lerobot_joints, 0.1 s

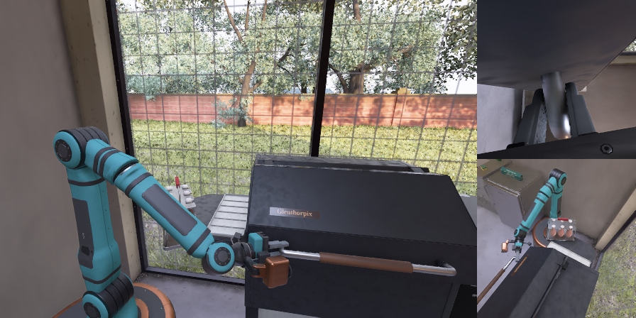R joints 34 -4 131 119 47 -56, 674 -239 915, 99 11 -13, 10 20 97, 21. Base. Camera 374 -778 1380, 25 93 -26, 97 -26 1
{"j1.pos": 33.9, "j2.pos": -4.0, "j3.pos": 130.7, "j4.pos": 118.9, "j5.pos": 47.1, "j6.pos": -55.7, "grip.pos": 19, "forward.pos": 0.0, "left.pos": 0.0, "turn_left.pos": 0.0}

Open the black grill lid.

{"j1.pos": 36.9, "j2.pos": -8.0, "j3.pos": 124.2, "j4.pos": 103.0, "j5.pos": 41.7, "j6.pos": -48.1, "grip.pos": 17, "forward.pos": 0.0, "left.pos": 0.0, "turn_left.pos": 0.0}
